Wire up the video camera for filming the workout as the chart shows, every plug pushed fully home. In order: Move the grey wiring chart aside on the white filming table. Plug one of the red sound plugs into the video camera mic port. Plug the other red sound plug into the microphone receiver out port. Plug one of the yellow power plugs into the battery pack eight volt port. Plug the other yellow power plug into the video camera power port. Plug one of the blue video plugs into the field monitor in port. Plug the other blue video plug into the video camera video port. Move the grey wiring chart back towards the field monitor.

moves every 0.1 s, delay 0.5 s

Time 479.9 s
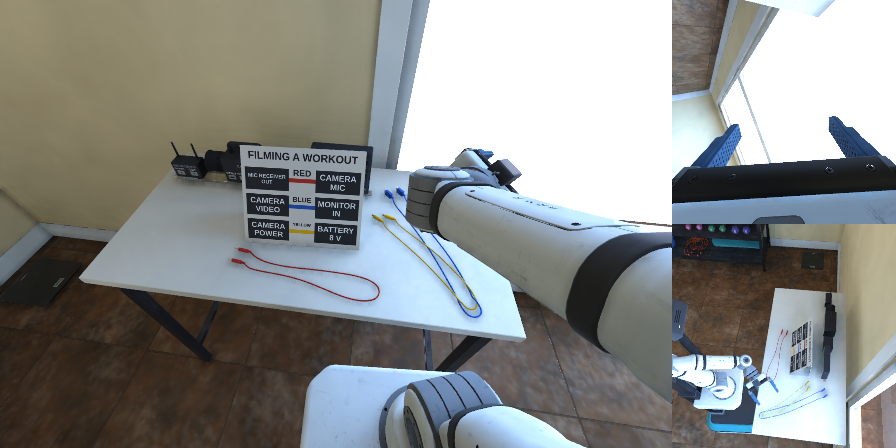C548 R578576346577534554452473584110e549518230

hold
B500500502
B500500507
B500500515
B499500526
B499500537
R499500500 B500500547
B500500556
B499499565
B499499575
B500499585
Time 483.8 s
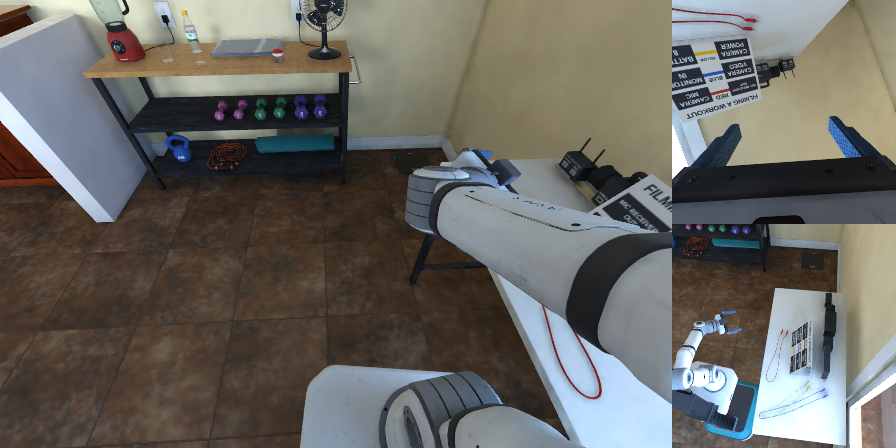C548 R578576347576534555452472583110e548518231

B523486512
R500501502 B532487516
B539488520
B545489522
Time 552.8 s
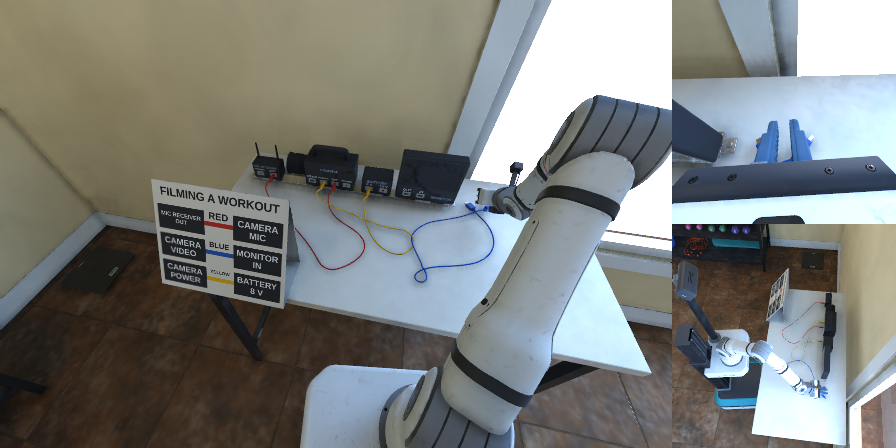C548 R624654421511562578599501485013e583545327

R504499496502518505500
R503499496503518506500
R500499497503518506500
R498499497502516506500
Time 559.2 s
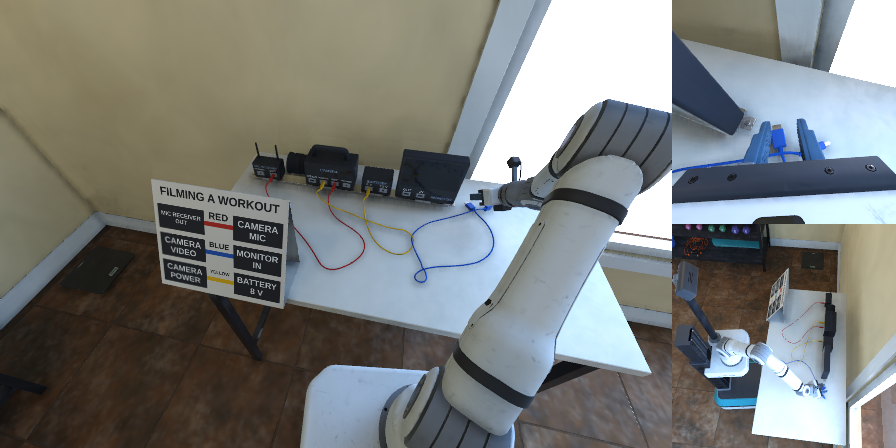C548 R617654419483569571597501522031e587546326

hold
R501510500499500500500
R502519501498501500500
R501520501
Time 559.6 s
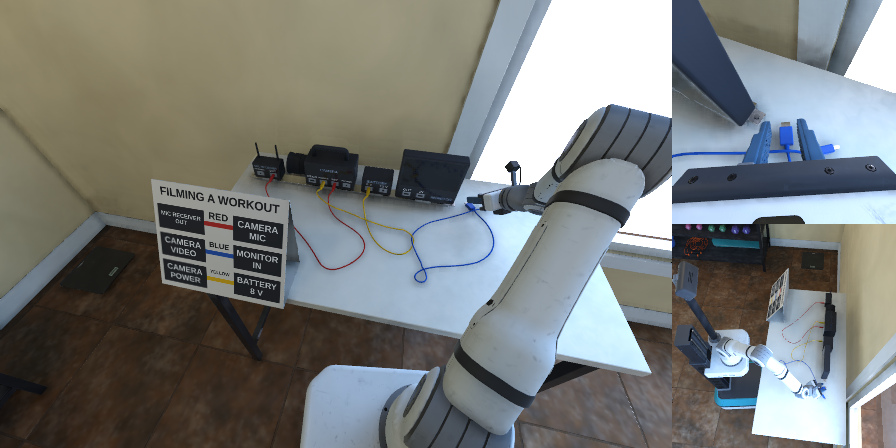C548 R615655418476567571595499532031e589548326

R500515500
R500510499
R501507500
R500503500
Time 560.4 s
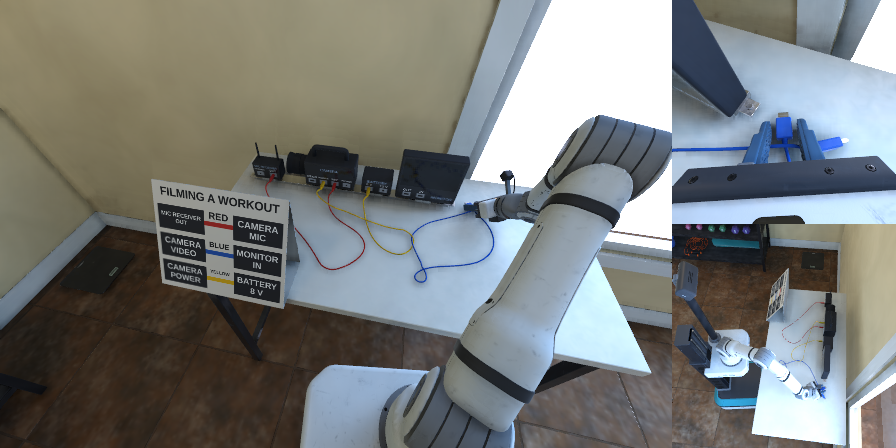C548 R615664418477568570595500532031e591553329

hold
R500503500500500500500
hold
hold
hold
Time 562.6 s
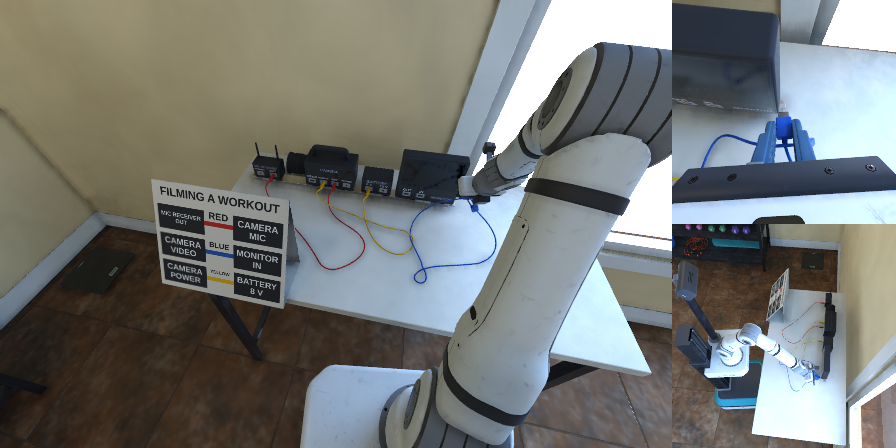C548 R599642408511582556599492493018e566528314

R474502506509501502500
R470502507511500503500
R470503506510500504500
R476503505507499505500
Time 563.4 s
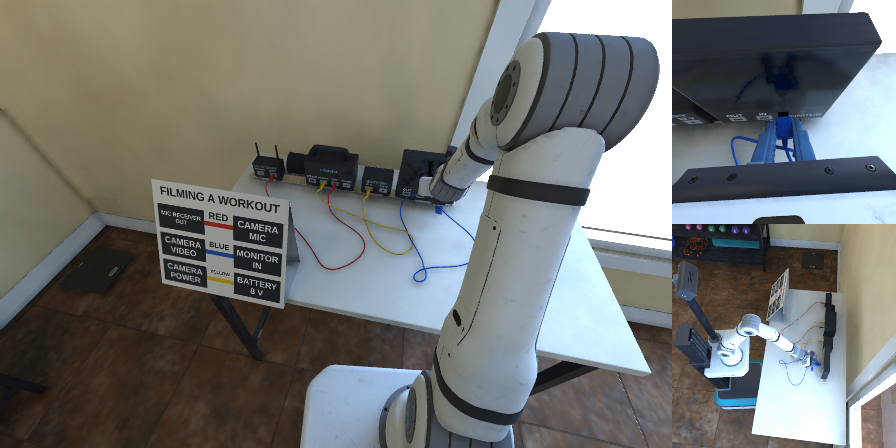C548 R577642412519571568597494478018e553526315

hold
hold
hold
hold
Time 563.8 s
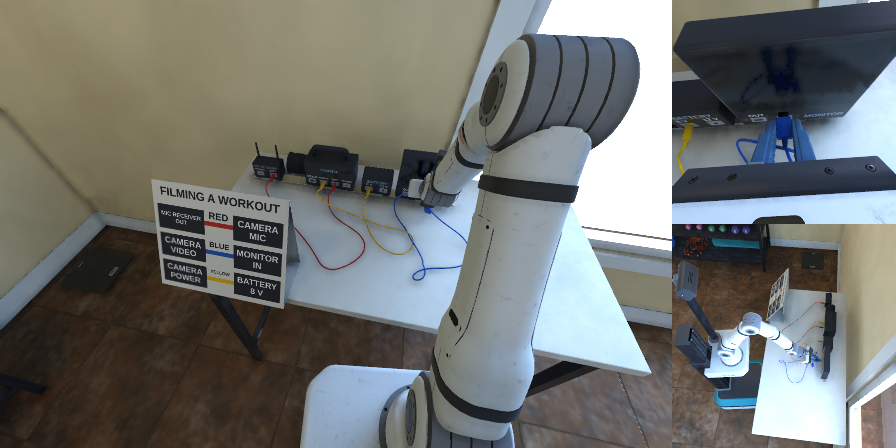C548 R570642413516567572598500479018e551527317

R518500489
R536500479
R544500473501500500500
R542501473
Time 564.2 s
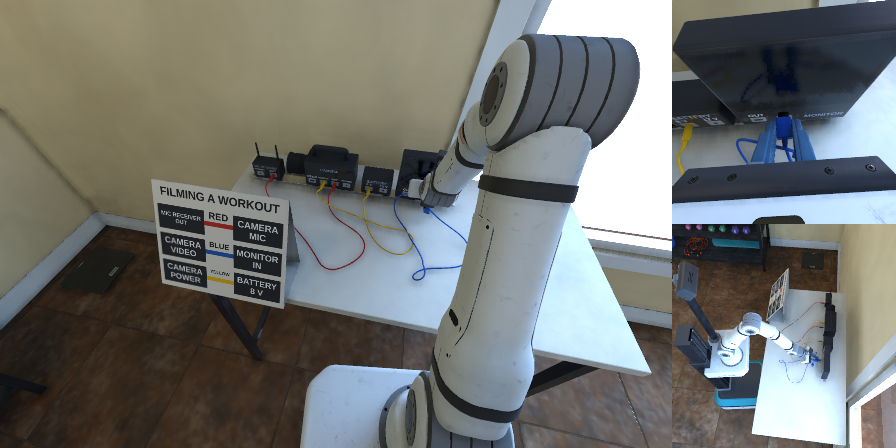C548 R570643413516567572598500479018e551527317

R539502475
R538503477
R536506478
R532508480
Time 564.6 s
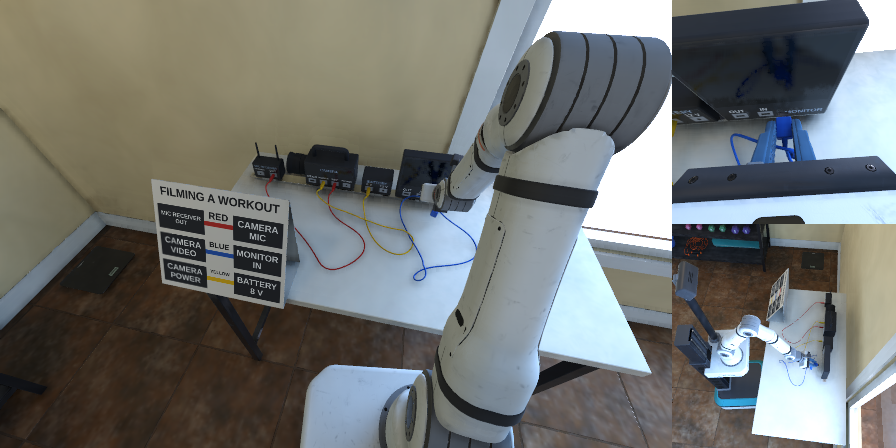C548 R580643408515567573598500479018e555526315

R525511482
R516514485
R506517488
R497519490
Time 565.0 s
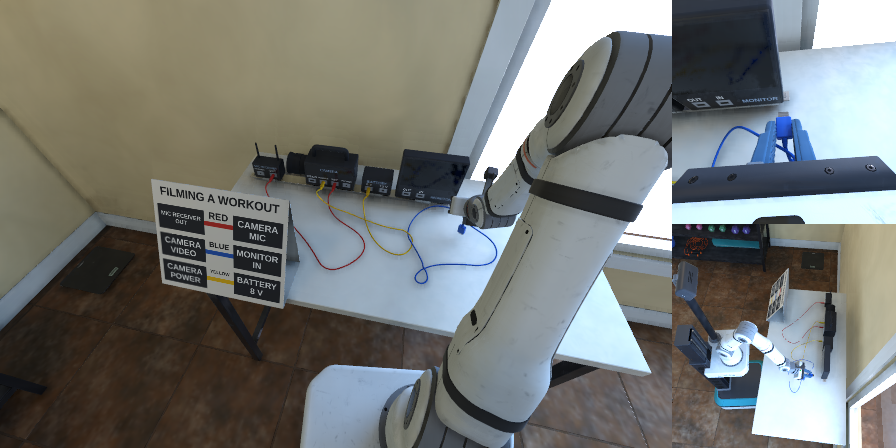C548 R597644397515567573598500479018e564525310

R491519491
R488518492
R487517492
R488515493
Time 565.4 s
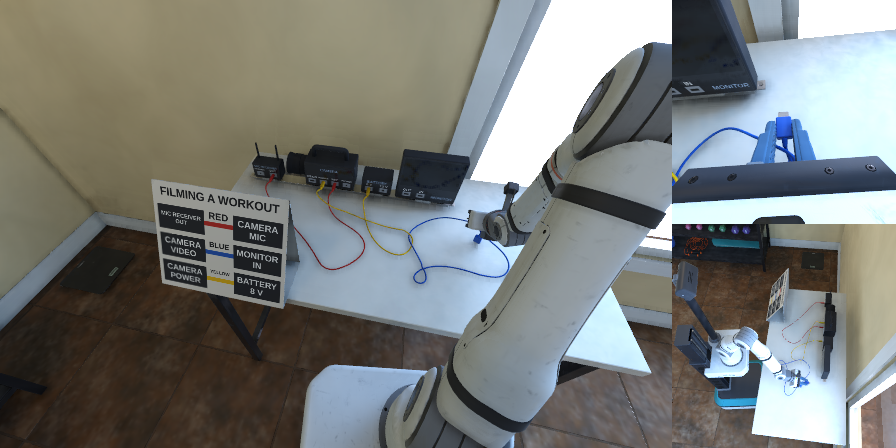C548 R606649390516567573598500479018e571527309

R489512493
R490510494
R492507495
R494505497
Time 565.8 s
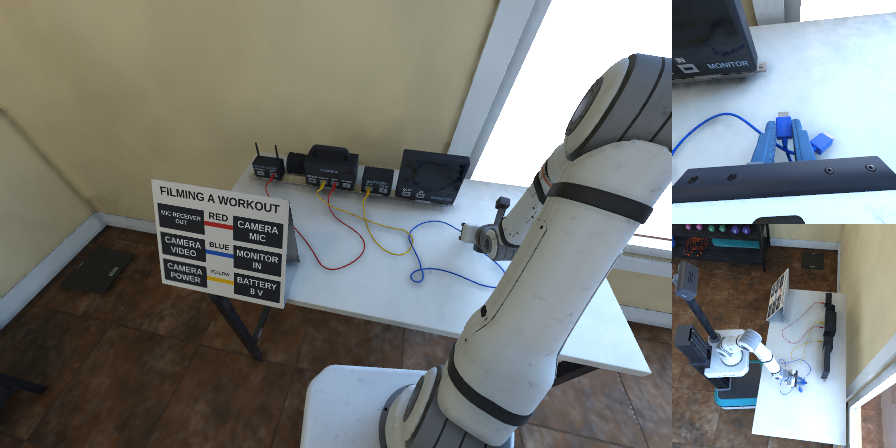C548 R603657386516567573598500479018e574531314

R497503498
hold
hold
hold
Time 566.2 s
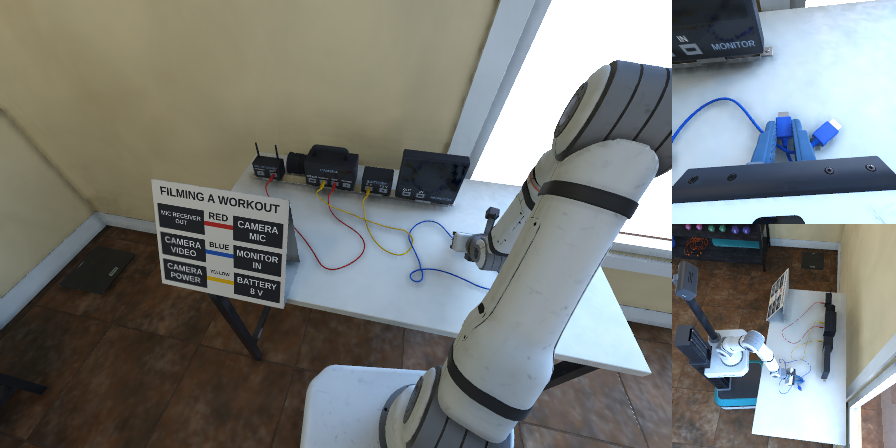C548 R598662383516567573598500479018e574533317

hold
R501500510
R503500519
R504500524
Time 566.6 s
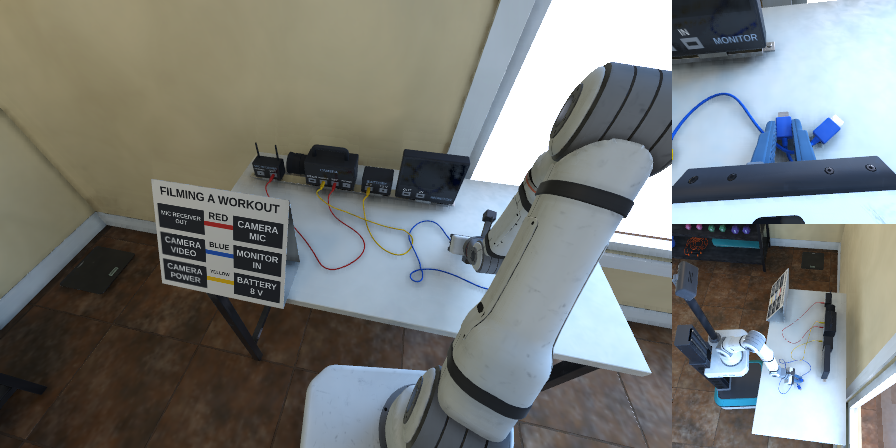C548 R597663382516567573598500479018e574534318

R504499523
R502499523
R499499523
R494497523
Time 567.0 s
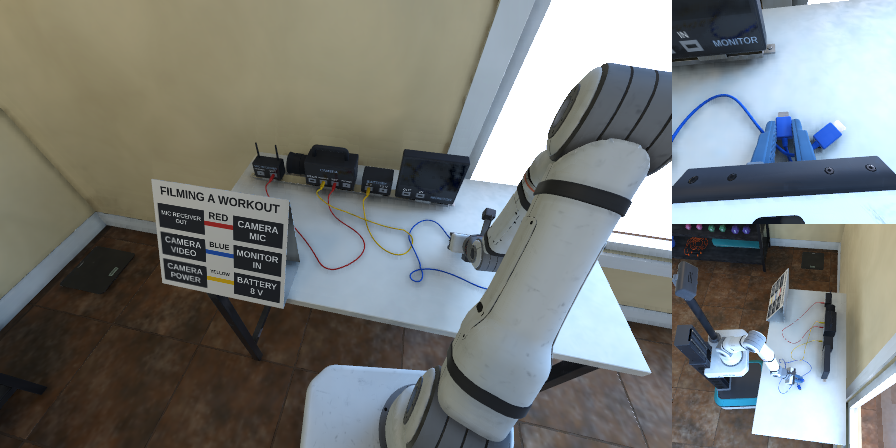C548 R597663385516567573598500479018e574534319

R488495522
R482493519
R477491516
R474489514
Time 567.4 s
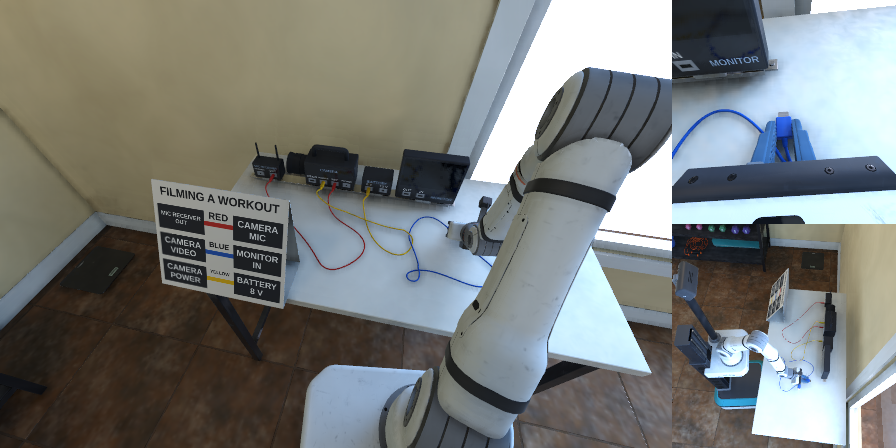C548 R598663395516567573598500479018e573536322

R472489512
R471490510502500500500
R472491509503500500500
R474492509503500499500
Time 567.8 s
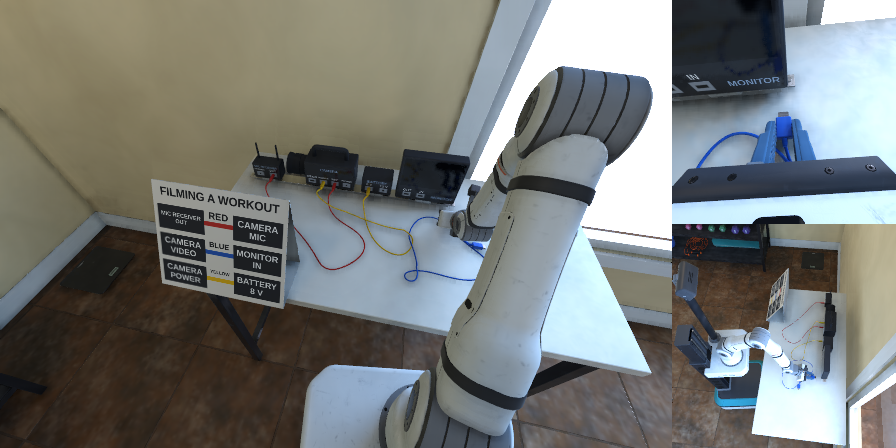C548 R592661404516567573598500479018e568537325

R477493509503500499500
R482495508503500499500
R489496507
R494498505
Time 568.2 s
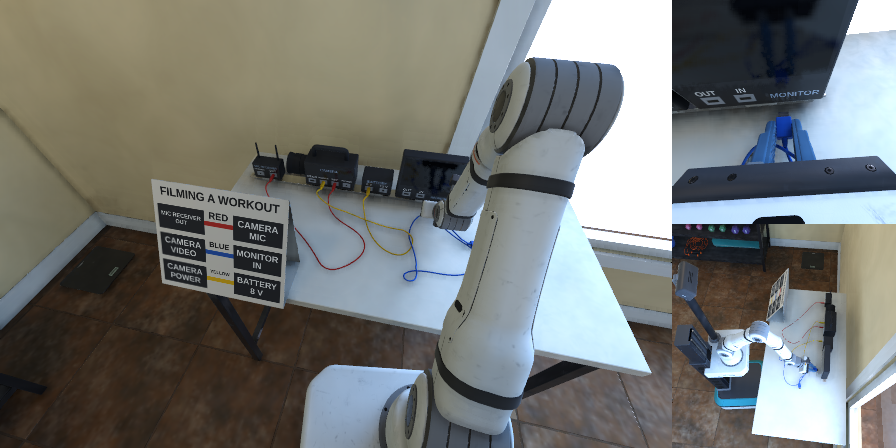C548 R580657409516566574598500478018e560535325

R498499504
hold
hold
R500500500501500500500
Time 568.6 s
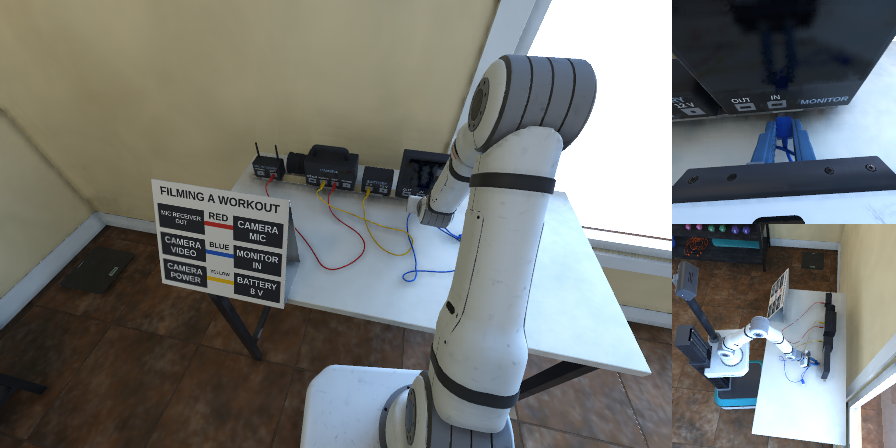C548 R571654413517562576598500478018e553534326

hold
hold
R500501501
R501502502
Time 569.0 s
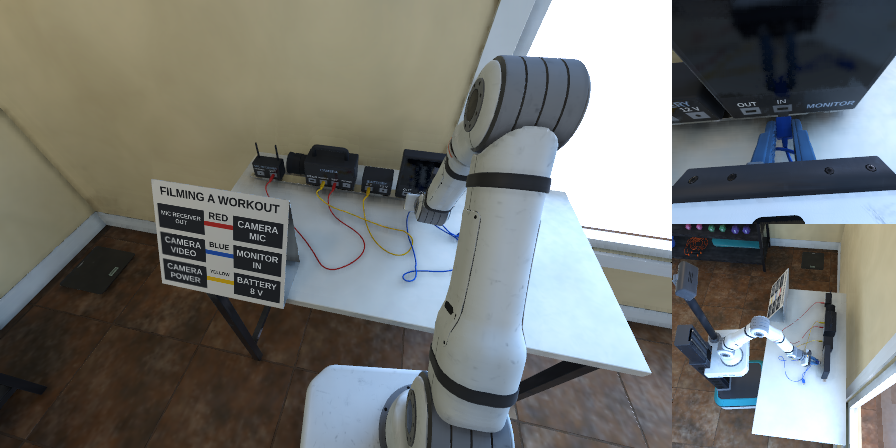C548 R571654414517562576598500478018e552534327

R501501504
R501500505500500501500
R501500505
R502500506
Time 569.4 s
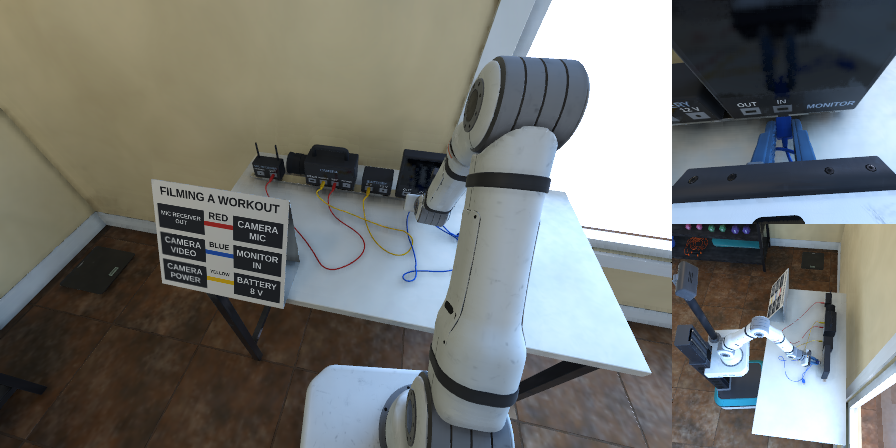C548 R571654415517561577598500478018e552535327

R502499508
R502499510
R503499512
R503499513
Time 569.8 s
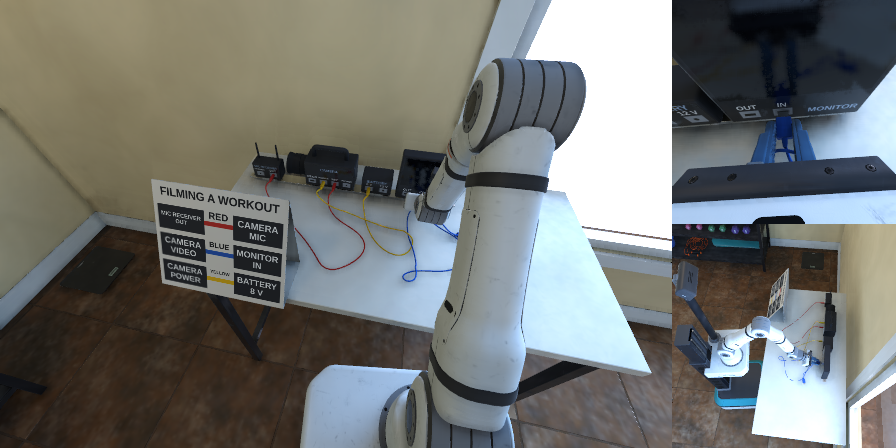C548 R571655416517562577598501478018e553535328

hold
hold
R501499504
R500499499
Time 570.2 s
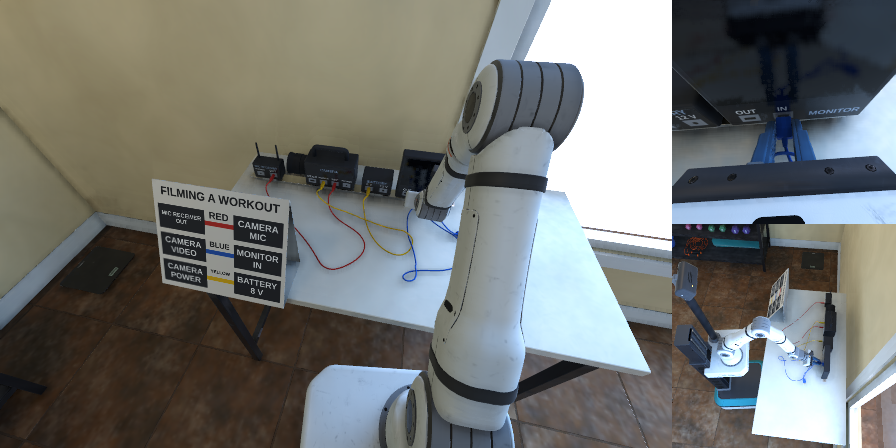C548 R571655418516563576598501478018e553536329

R500499498
hold
hold
R500499498500500500512
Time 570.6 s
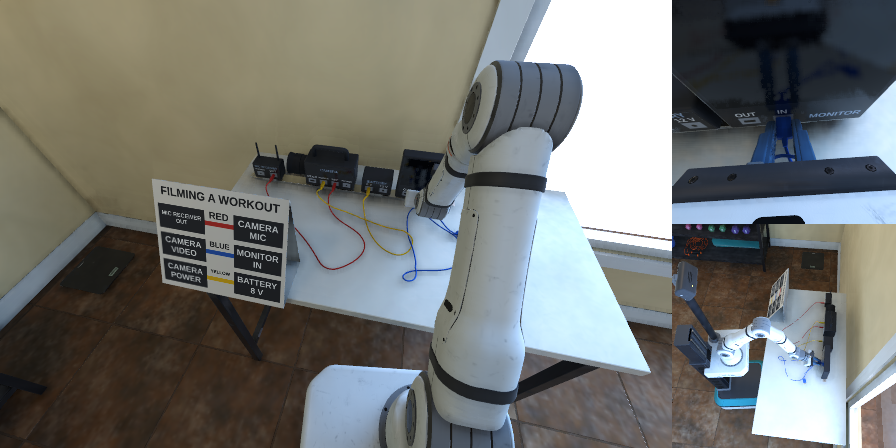C548 R571655419516563576598501479018e553536329

hold
hold
hold
hold
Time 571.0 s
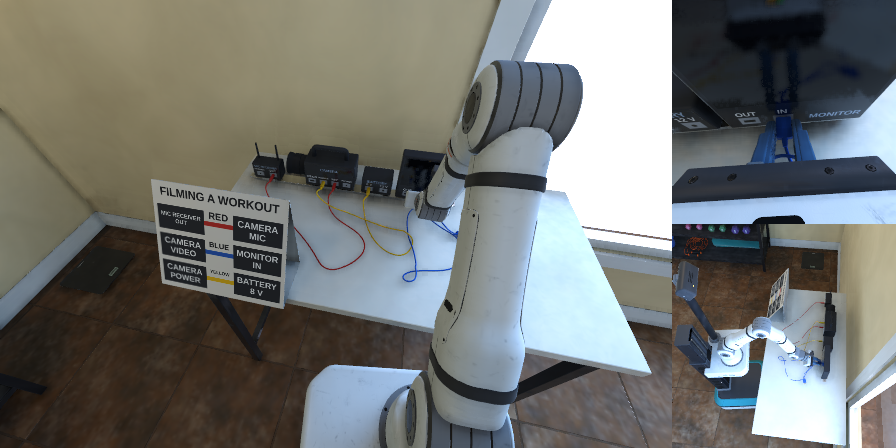C548 R571655418517562577598501478018e553536329

hold
R500493499
R501479497500501500500
R504473493500504500500
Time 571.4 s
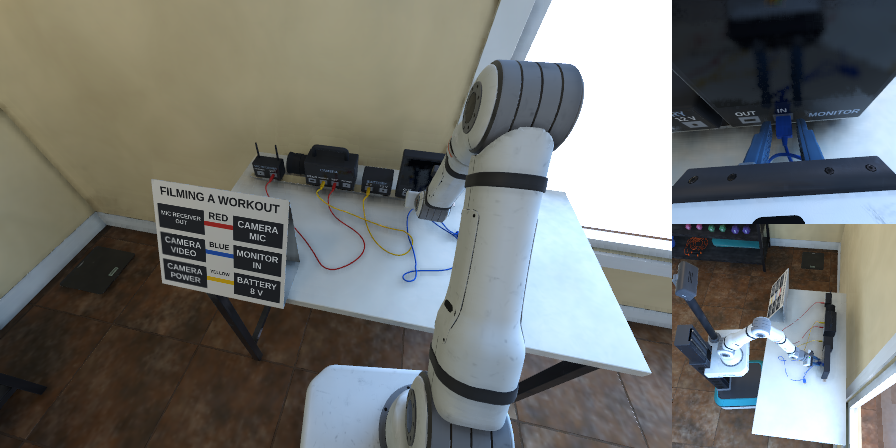C548 R571654418516562577598501479030e553536329

R507477491500507501500
R511486490500511501500
R516493489501515501500
R518497488501517501500
R520500488500518502500
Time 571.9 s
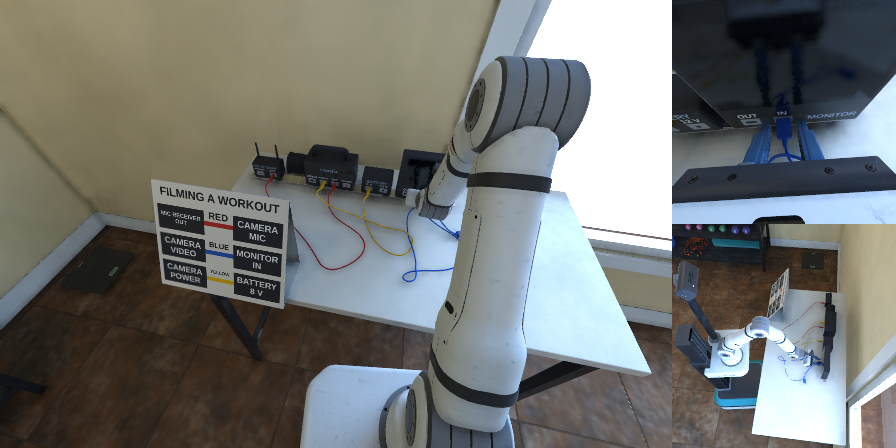C548 R572651417517562577598501478030e553533325

R520500488500518502500
R519500488501519501500
R518499488501519501500
R518499488501519501500
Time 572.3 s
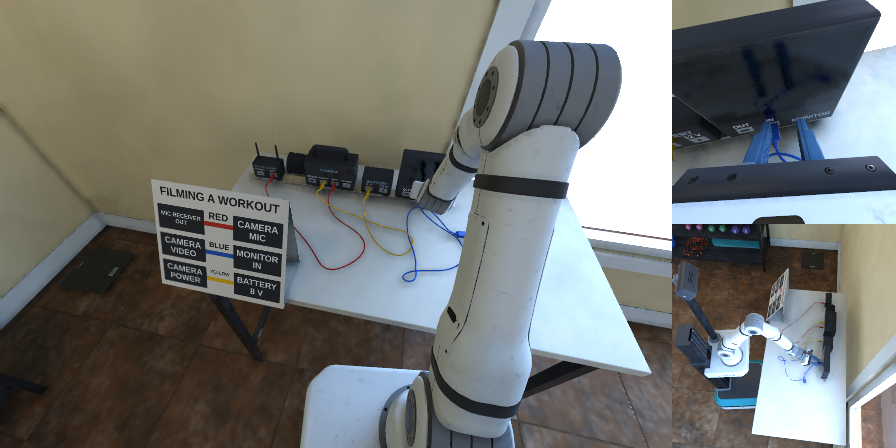C548 R576644413528562574593502463030e551529320

R517499489501519500500
R515500489500518500500
R514502488500518501500
R513503487500519501500
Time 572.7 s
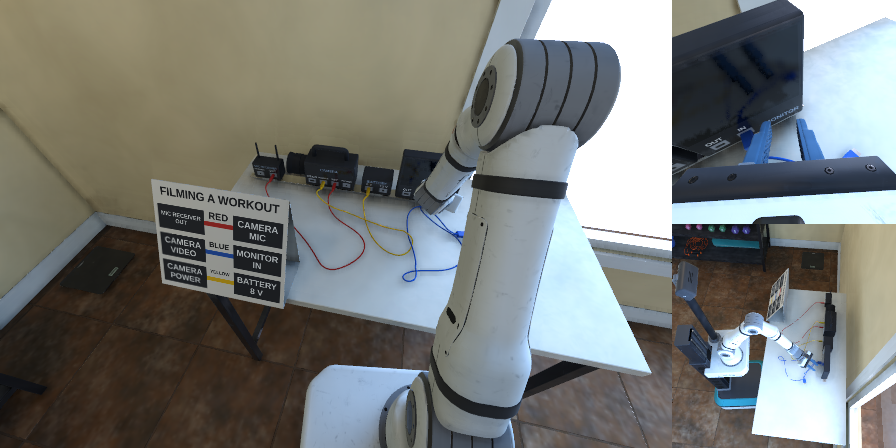C548 R585644408545562564579505439030e550529320

R511506486499519501500
R510508486498519501500
R509510485497518501500
R507512485497518501500
